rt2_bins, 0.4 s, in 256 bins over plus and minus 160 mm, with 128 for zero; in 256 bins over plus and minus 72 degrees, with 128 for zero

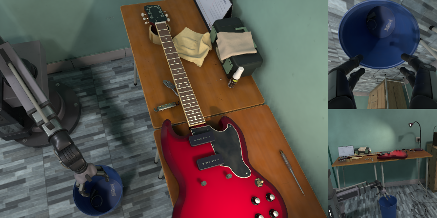R 316 -614 335, 16 -38 -91, 92 40 0, 85, tips 18 -50 147, 18 51 147, -18 51 147, -18 -52 146. Camera 502 -832 1479, 18 41 -89, 96 -27 7

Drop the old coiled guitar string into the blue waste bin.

0 128 128 146 128 128 128 82 128 128 128 128 128 128 128 128 128 128 128 128
